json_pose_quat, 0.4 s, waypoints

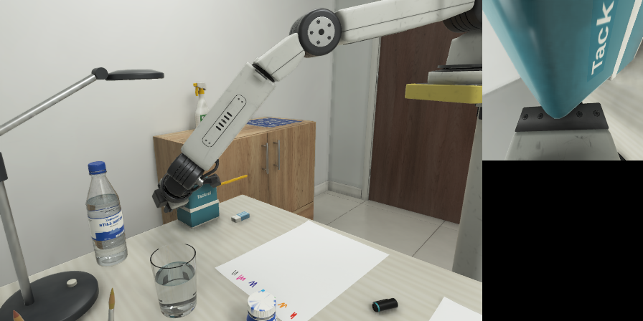R 706 -238 54, 22 -74 -64, -28 58 -77, 14. Camera 719 482 351, -26 -93 -27, -96 28 -4
{"arm": {"position": [0.706, -0.238, 0.054], "rotation": [0.040, -0.179, 0.887, -0.423], "gripper": 0.014}}

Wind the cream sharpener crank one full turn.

{"arm": {"position": [0.707, -0.237, 0.085], "gripper": 0.009}}
